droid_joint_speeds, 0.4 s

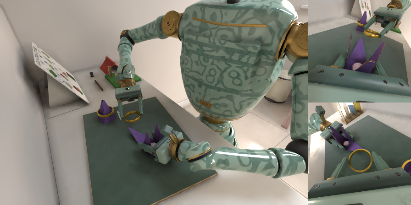R joints 29 75 -51 129 -120 20 -5, 424 -187 69, 49 70 -52, 77 -63 -12, 71. L joints 41 25 -54 96 -100 50 -72, 458 -54 39, 6 -94 -35, -100 -6 0, 61. Torso joints 275. Camera 737 263 504, -58 -58 -58, -70 72 -3

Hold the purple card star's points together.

[-0.08, -0.56, 0.25, -0.08, -0.70, 0.41, 0.52, 0.41, 0.00, 0.00, 0.00, 0.00, 0.00, 0.00, 0.00, 0.50, 0.000]
